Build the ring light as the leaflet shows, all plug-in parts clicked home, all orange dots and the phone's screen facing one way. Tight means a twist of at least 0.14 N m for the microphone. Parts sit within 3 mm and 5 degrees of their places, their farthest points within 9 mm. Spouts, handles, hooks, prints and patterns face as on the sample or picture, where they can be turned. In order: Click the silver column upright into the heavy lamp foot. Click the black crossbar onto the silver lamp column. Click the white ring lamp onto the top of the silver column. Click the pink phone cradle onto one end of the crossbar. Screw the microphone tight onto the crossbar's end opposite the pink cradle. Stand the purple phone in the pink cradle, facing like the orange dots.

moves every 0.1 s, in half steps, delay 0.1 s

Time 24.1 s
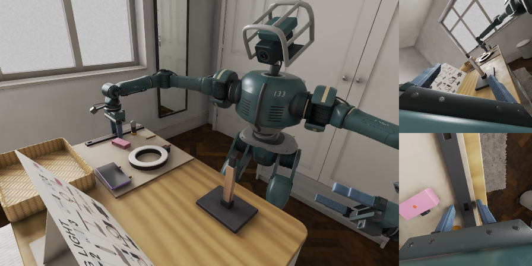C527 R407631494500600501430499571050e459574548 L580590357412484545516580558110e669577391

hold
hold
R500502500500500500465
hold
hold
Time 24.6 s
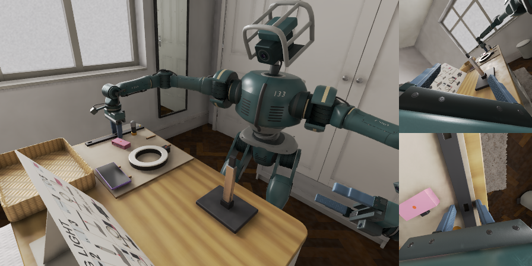C527 R407631494500600501430500571042e459574548 L580591357412484545516580558110e669577391

hold
hold
hold
R499498502
R499492502
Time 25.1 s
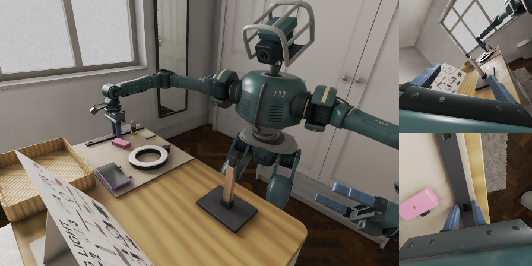C527 R407631494500600501430500571028e459574548 L580591357412484545516580558110e669577391

R500478500
R501462498
R500456500
R500460500
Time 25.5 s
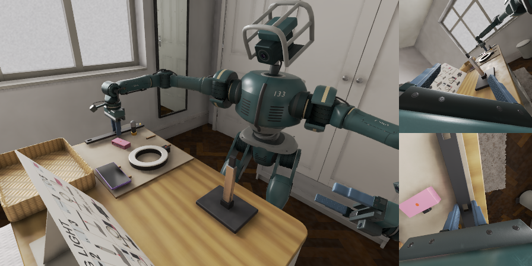C527 R407627494500600501430499571028e459573548 L580591357412484545516580558110e669577391

R500474500
hold
R500496500
hold
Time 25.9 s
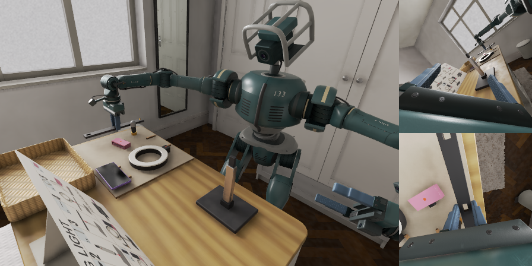C527 R407622494500600501430500571028e459573548 L580590357412484545516580558110e669577391

hold
R500492500
R500482500
R499466502
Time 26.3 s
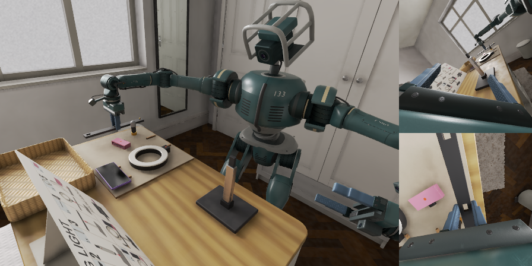C527 R407621494500600501430500571028e458573548 L580590357412484545516580558110e669577391

R500454500
R509444492500502500500
R523442483500506500500
R544440466500512500500
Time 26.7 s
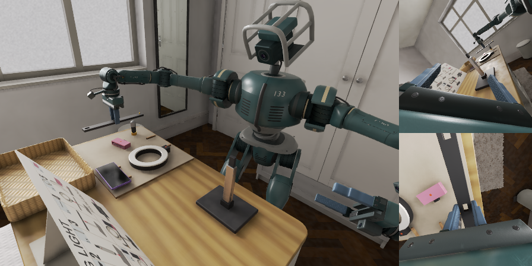C527 R407612494500600501430500572028e458571547 L580590357412484545516580558110e669577391

R559444452500520500500
R572448439500526500500
R581454433501530498500
R586460430500532497500e491480468
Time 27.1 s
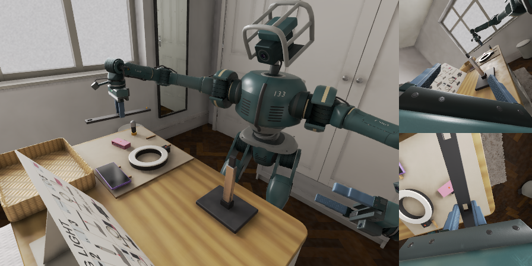C527 R419601485500600501440499580028e457569544 L580590357412484545516580558110e669577391

R585462429498532499500e493476467
R585466429500532500500
R586468427500534500500
R584470426500534500500
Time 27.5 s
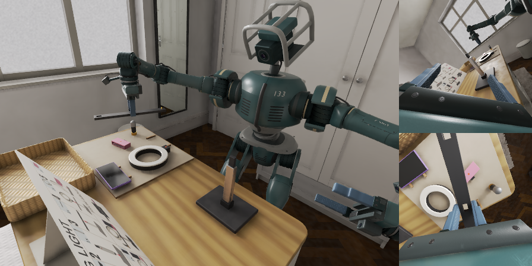C527 R436593470500600501460499592028e455565536 L580591357412484545516580558110e669577391

R585470424498532499500
R585472424498532499500e500462434
R587474425498532499500e507450435
R587474425500532500500e514442432
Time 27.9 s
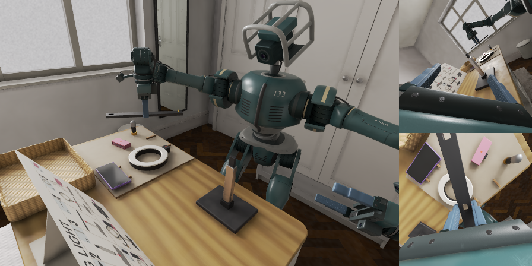C527 R454586454500600501483499598028e454559523 L580590357412484545516580558110e669577391

R584476426500532500500e517448428
R584476423498534499500e522454421
R584478423498534499500
R584480423500532500500
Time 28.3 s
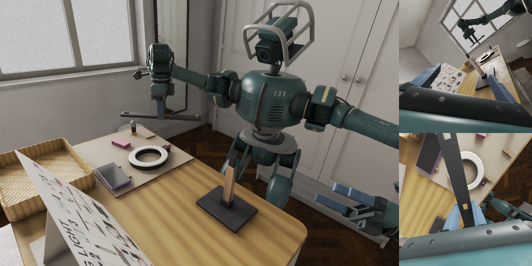C527 R470582440500600501503499600028e458548508 L580590357412484545516580558110e669577391

R584480423500532500500
R585482421498532499500
R585484421498532499500
R585486421500532500500
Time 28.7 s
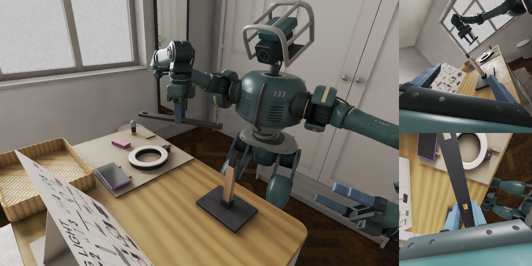C527 R487577424500600501527499596028e466542490 L580591357412484545516580558110e669577391

R583488420500532500500
R583490420500532500500
R582494419498532499500
R580502418497532500500
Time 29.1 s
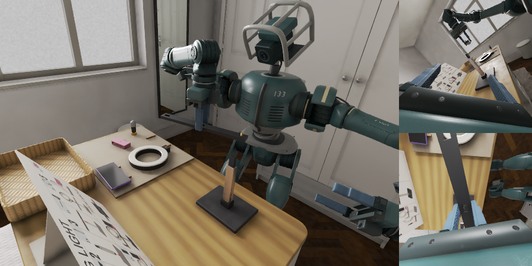C527 R507574405500600501551499586028e480537472 L580590357412484545516580558110e669577391

R576508420499530502500
R565518428500522500500
R546524442500516500500
R526528462
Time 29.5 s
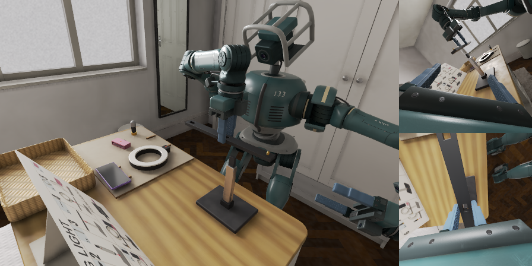C527 R523576388500600501568499574028e499538457 L580591357412484545516580558110e669577391

R513524480
R503518492498500499500
R500512497
hold
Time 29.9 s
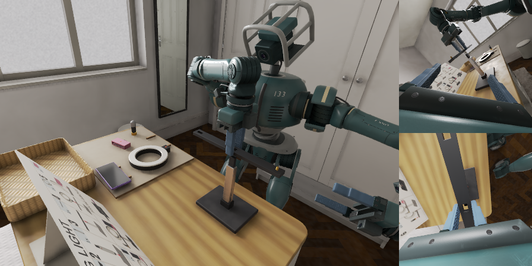C527 R526581383500600500570500571028e504541453 L580591357412484545516580558110e669577391

R499502502
R499500502
hold
hold
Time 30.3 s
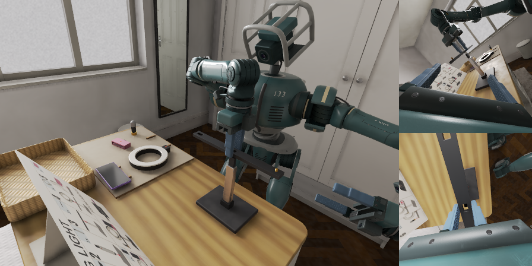C527 R526582383500600500570500571028e504542453 L580591357412484545516580558110e669577391

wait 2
R500500500
hold
R501502498
R503506500
R503510500
R502510501499502502500
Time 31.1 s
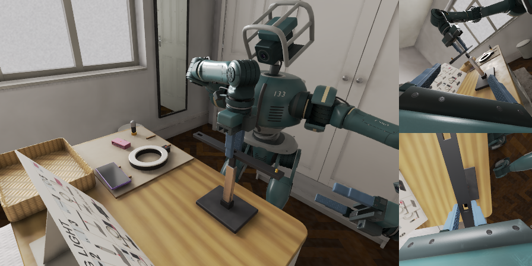C527 R526582383500600500570500571028e504542452 L580591357412484545516580558110e669577391

R500512500
R500512500500500500500
R500510500
R500508500
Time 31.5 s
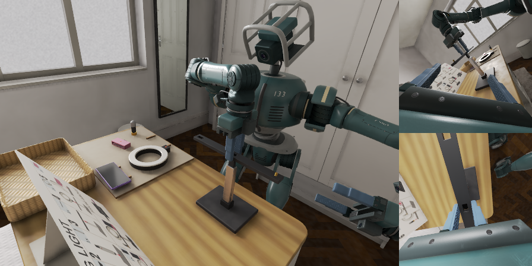C527 R527585383500600500571500571028e503543453 L580590357412484545516580558110e669577391

hold
hold
hold
R500504500
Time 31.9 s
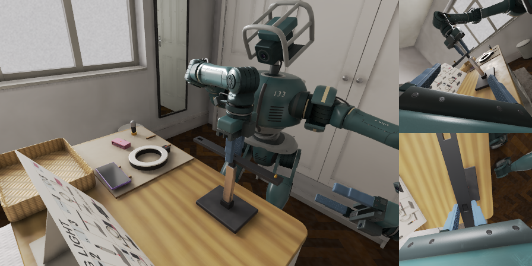C527 R527586383500600500571500571028e502543452 L580591357412484545516580558110e669577391

R500512500
R500522500
R500528500
R500532500
